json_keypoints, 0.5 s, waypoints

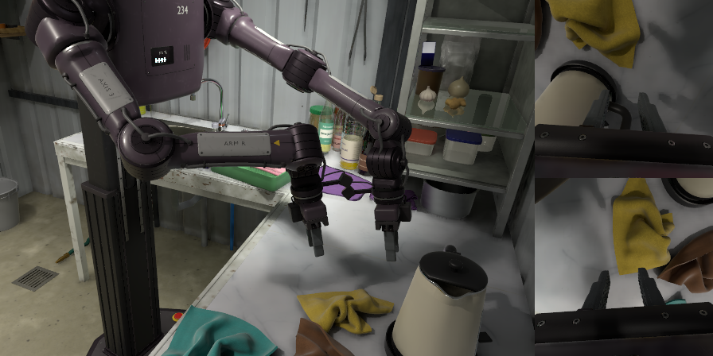R 531 25 149, 23 6 -97, 66 -74 11, 38. L 682 110 148, 26 -6 -96, -15 98 -10, 38. Camera 836 -714 676, -47 78 -42, 85 53 5
{"right": {"points": [503.6, 18.0, 265.5, 511.6, 46.8, 145.7, 549.8, 4.1, 151.9]}, "left": {"points": [651.1, 116.9, 264.2, 677.4, 138.4, 145.5, 686.1, 81.3, 151.3]}}

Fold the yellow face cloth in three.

{"right": {"points": [502.7, 15.5, 152.7, 510.6, 44.4, 33.0, 548.8, 1.7, 39.1]}, "left": {"points": [653.0, 117.1, 152.2, 679.3, 138.5, 33.5, 688.0, 81.5, 39.3]}}
